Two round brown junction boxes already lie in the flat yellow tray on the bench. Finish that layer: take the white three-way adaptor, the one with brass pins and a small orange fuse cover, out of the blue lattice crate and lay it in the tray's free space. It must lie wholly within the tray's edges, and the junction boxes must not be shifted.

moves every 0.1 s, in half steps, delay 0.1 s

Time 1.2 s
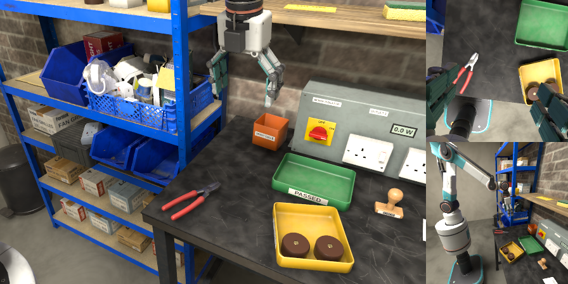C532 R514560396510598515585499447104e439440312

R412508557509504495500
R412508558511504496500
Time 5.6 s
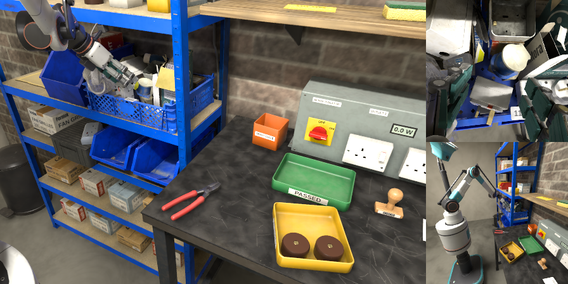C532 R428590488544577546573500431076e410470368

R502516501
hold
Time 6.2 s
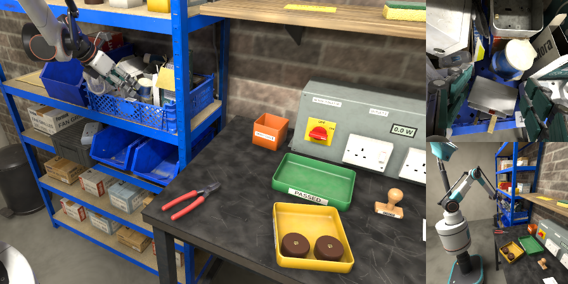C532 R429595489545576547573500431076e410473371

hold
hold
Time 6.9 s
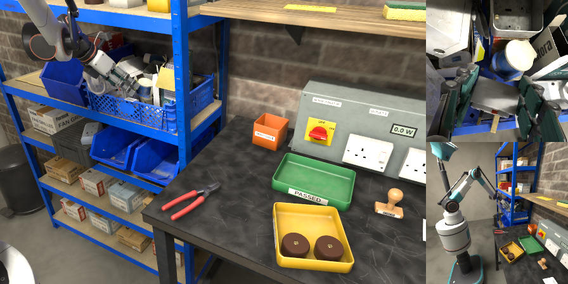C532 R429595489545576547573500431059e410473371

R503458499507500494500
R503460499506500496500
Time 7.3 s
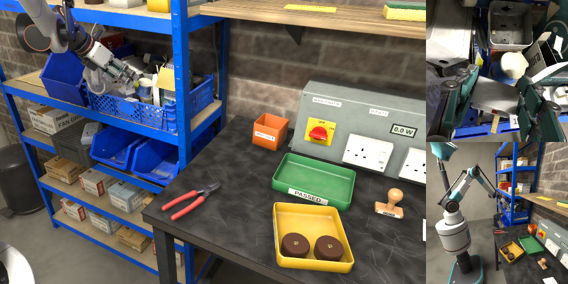C532 R429587489547573550573500431059e410469367

R501492498
hold
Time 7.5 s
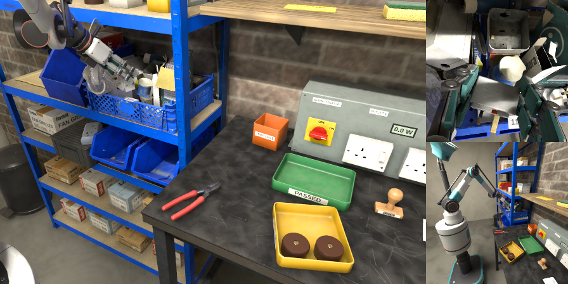C532 R429584489548572550573500431059e410468366

hold
R495490478500498500500
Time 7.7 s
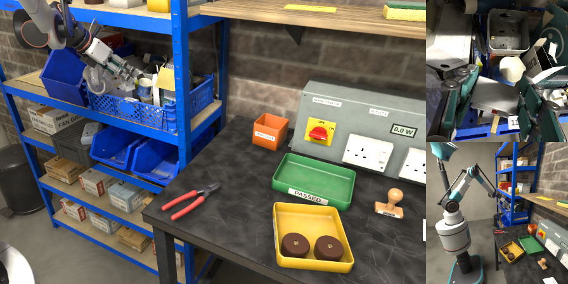C532 R429585490548572550573500431059e410468366

R488486455500496500500
R479480431502494501500
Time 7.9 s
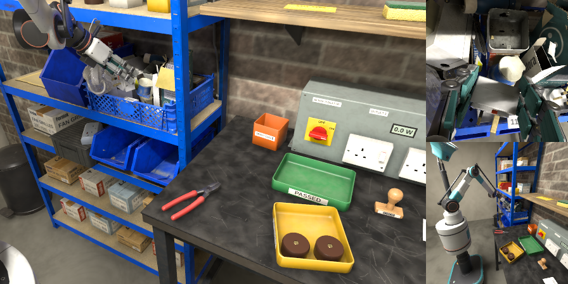C532 R429584489548572550573500431059e410467365

R477478417500492500500
R481480408500492500500
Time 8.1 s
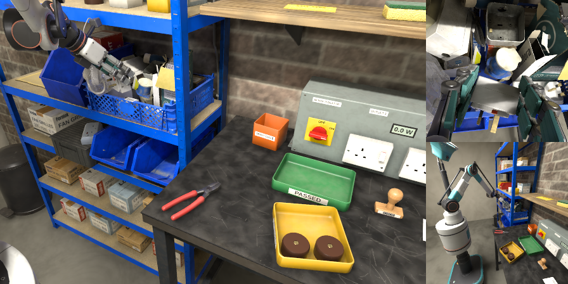C532 R426582481546572552575500433059e409463361

R491482405500490500500
R515486406497488501500
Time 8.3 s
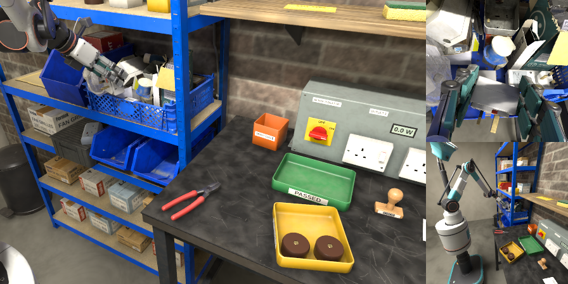C532 R424580471545571554577500436059e409458354

R540492408497488501500
R565500420499488502500
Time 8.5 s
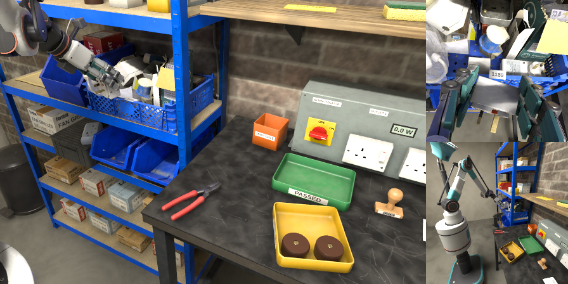C532 R424579463543571555579500439059e410453348

R580504431499488502500
R586506438497490501500
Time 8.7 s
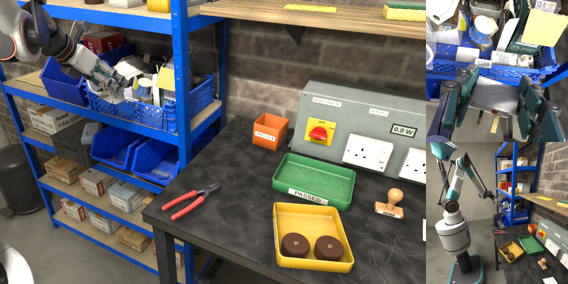C532 R432579452539572558583500444059e414450343

R587506439498490499500
R587506439498490499500
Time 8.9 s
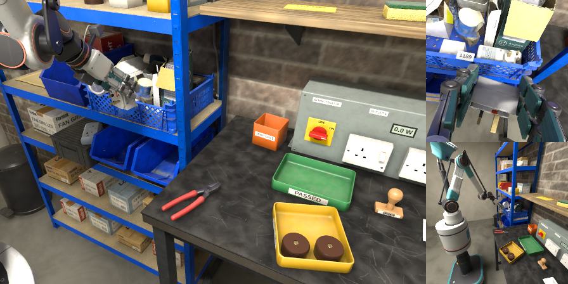C532 R441580445536573559585501448059e418448340

R587506439498490499500
R587508441498490499500
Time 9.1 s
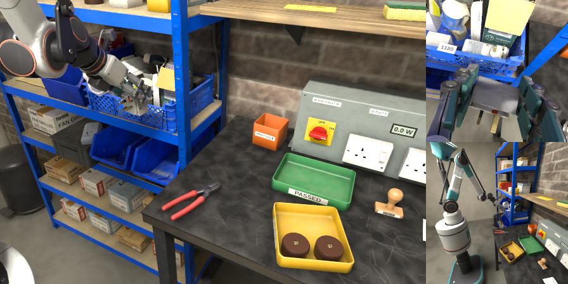C532 R451581439533573560587500451059e423447337

R587508439498490499500
R587508439498490499500
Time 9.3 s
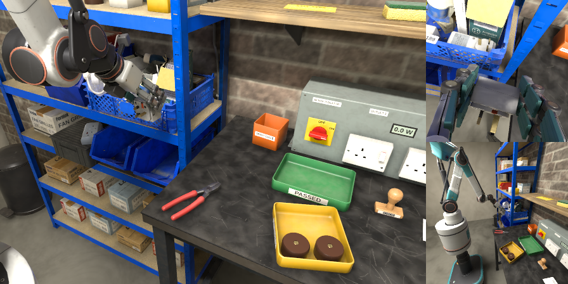C532 R460583432530573561589500455059e428446335

R587508441500488500500
R588510442498488499500
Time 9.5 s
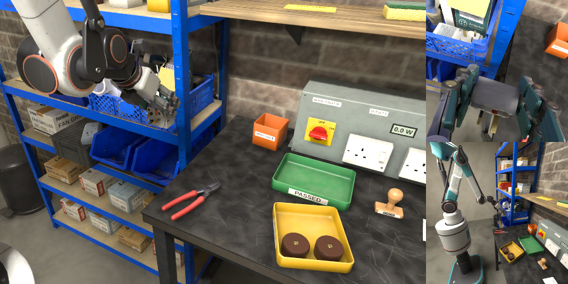C532 R470584426528573562591500459059e433446333

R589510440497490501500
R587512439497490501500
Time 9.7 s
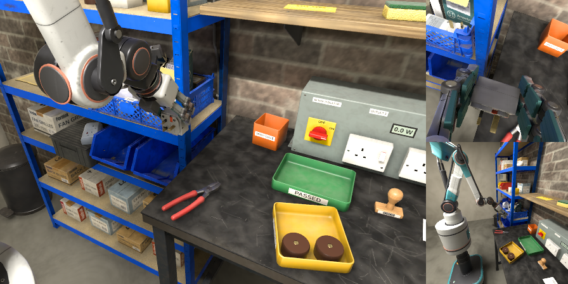C532 R480585419524573563593500464059e439447332

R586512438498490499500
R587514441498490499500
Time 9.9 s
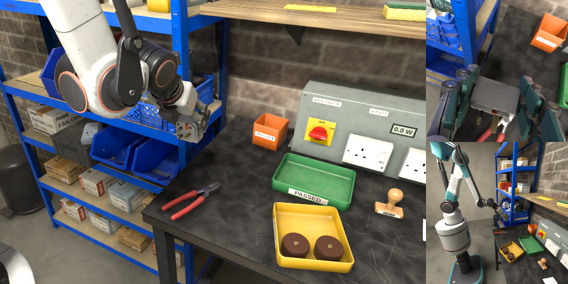C532 R489587413521574564595501468059e446447330

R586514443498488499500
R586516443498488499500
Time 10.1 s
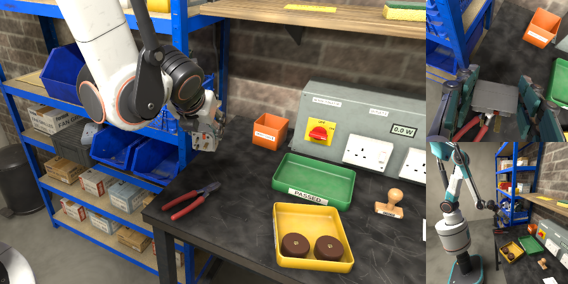C532 R499588406518574565596501472057e452449328

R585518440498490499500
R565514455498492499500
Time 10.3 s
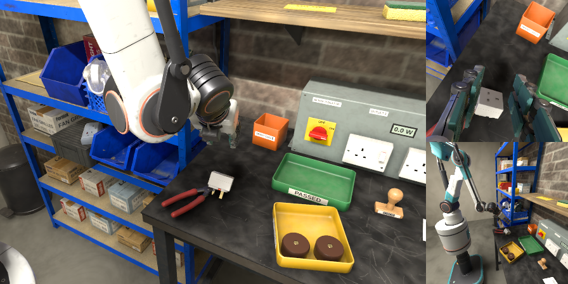C532 R509590400515574565597501477044e459451326

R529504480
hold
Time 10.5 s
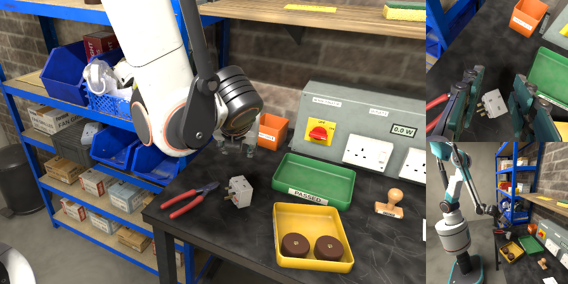C532 R516592395513574566598501479044e465453323

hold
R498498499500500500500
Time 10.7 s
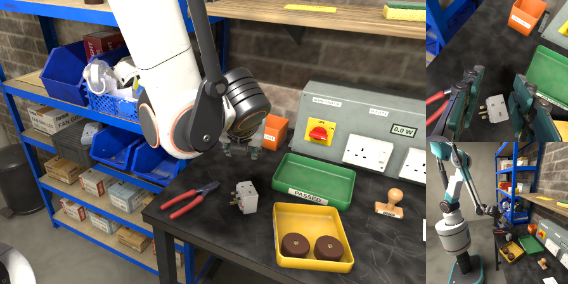C532 R518593394513575565598501480044e465453323

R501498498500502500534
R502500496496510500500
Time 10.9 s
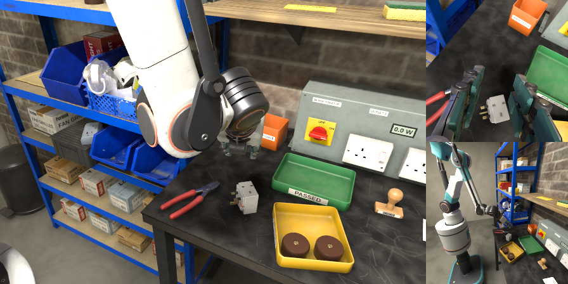C532 R517593394513575565598501480044e465453323

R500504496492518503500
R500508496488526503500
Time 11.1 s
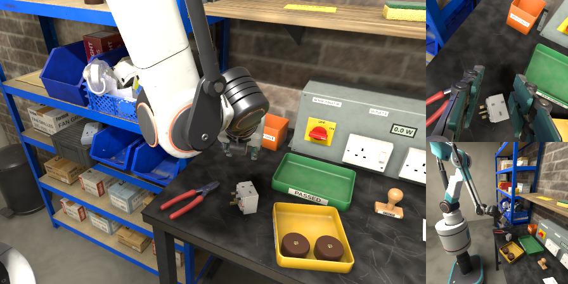C532 R518593394515576564597501477046e465453323

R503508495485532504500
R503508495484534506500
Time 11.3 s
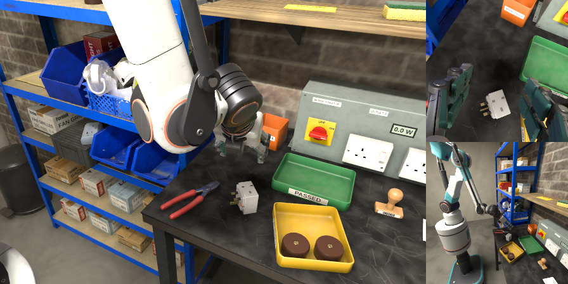C532 R518594393519579559595501468079e463452325

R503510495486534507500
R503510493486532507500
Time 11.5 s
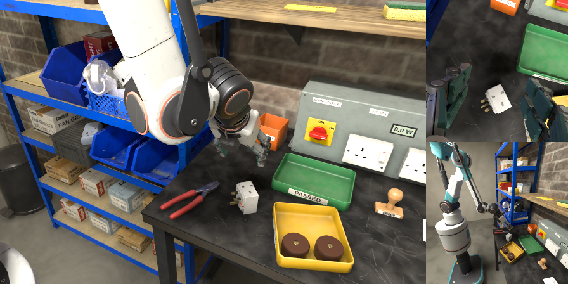C532 R519595393525582551590501456078e460452326

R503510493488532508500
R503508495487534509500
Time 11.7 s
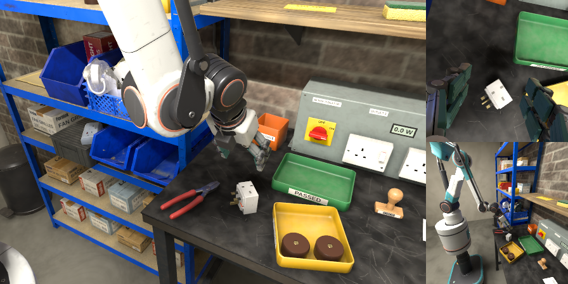C532 R519597392528586543583501445078e459451327

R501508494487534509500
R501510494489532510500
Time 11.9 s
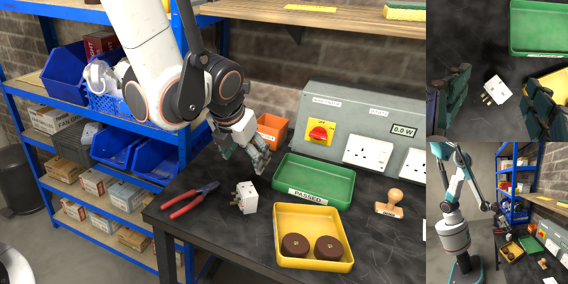C532 R520598392530589535576500434078e458452329

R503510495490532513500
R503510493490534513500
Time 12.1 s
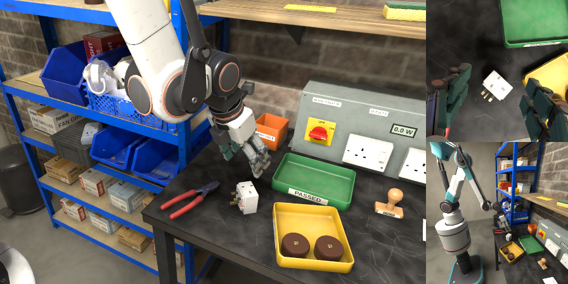C532 R520599391531591529569500427078e457452331

R503508493490534513500
R501508494492532514500
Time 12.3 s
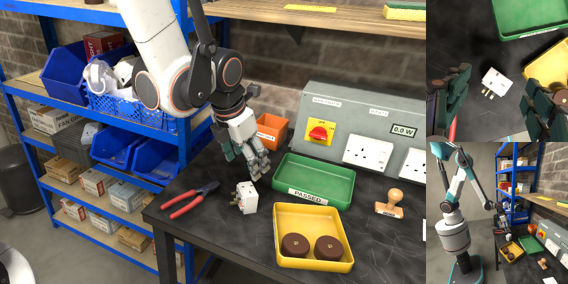C532 R520600391529593522559500419078e458453332

R501510494493532515500
R501510494493532515500
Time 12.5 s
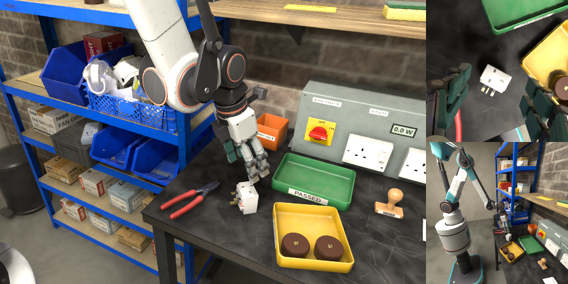C532 R520602390526596513545500411078e458454334

R503508495494530513500
R502506496498524510500
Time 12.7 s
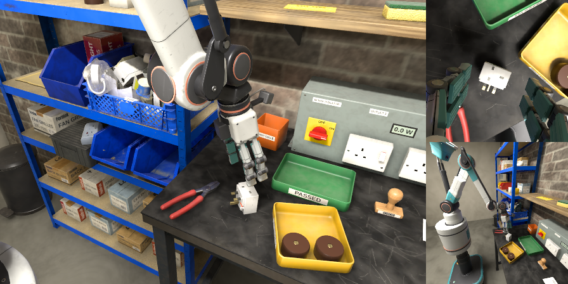C532 R521603389522597508534500406078e460455335

R499502497498516508500
R499498497
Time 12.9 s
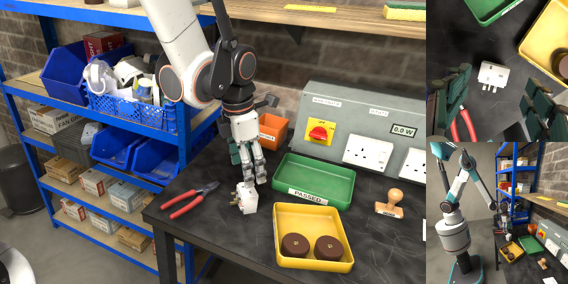C532 R521605389519598504524500403078e461457336

hold
hold
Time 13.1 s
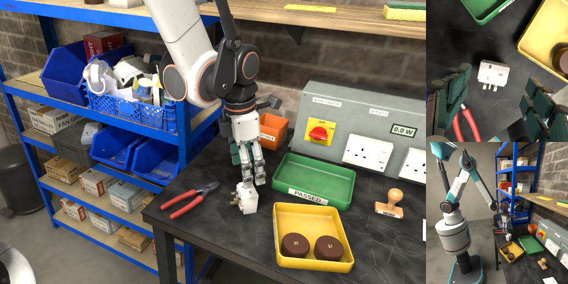C532 R521605389517599503521500402078e461457336

R498498499
hold
R498498499
R496498500
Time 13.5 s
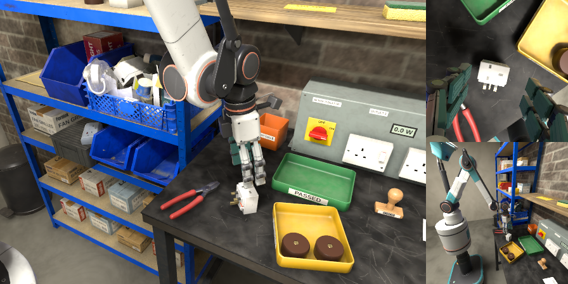C532 R521605389517599503521500402078e462457336

hold
hold
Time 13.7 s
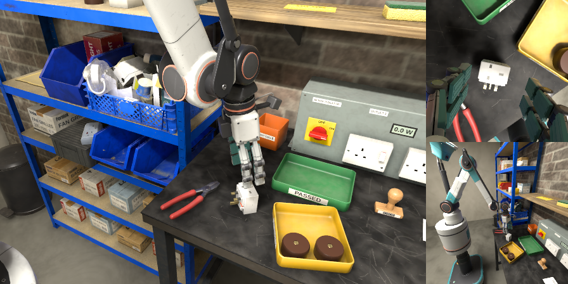C532 R521605389517599503521500402078e461457337

hold
R500518500
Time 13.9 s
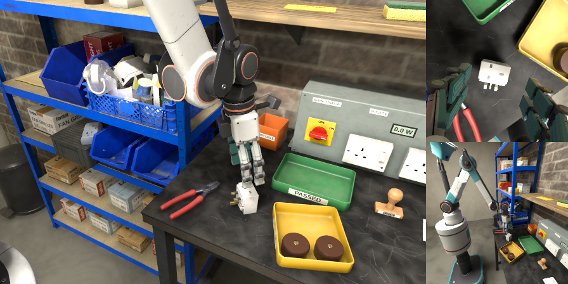C532 R521605389517599503521500402078e461457337

R501540503
R502556505
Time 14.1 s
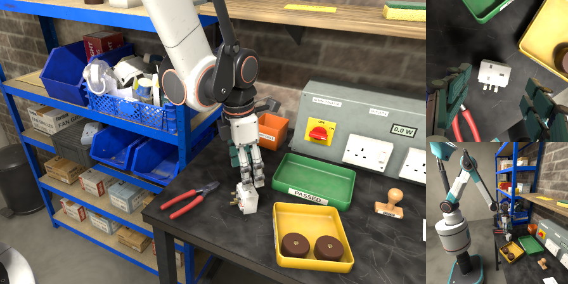C532 R521606389517599503521500402078e462458338

R504562506500498500500
R505558503
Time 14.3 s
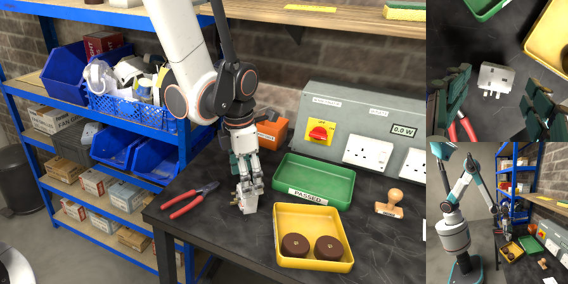C532 R521615390517598504522500402078e466462342

R506548501
R503532499
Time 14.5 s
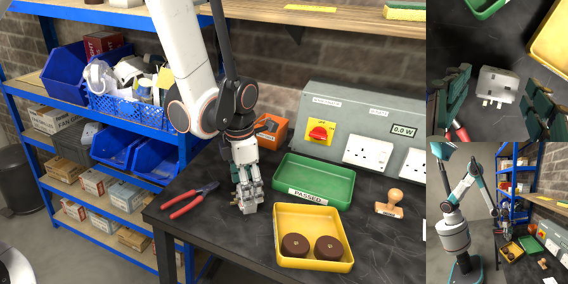C532 R522621391517598504522500403078e470468345

R501518498
R501508498
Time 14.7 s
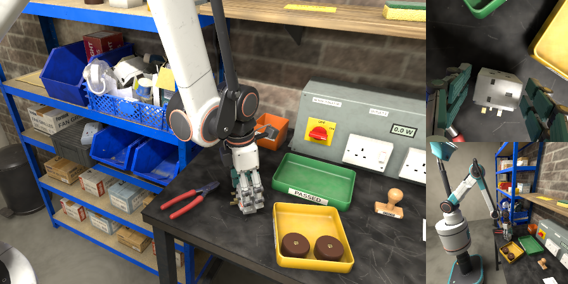C532 R522625391517598504522500403078e472471348

R500500500
hold
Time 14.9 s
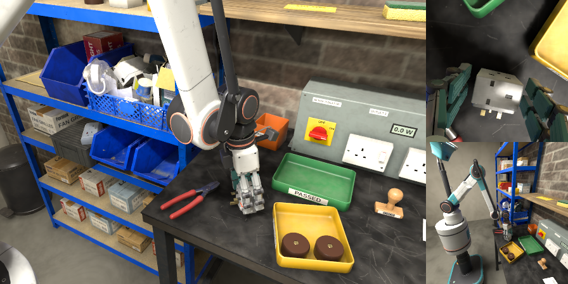C532 R523626391517599504522500403078e473472348

R498496499500500500465
hold
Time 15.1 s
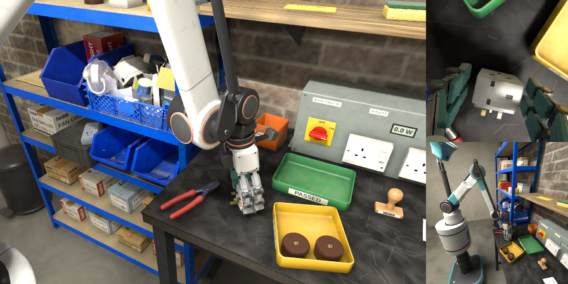C532 R523626391517599504522500403078e473472348

hold
hold
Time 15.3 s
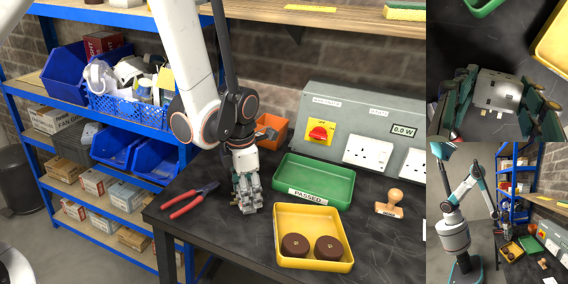C532 R523626391517599504522500403056e473472348

R498496499
R498484499
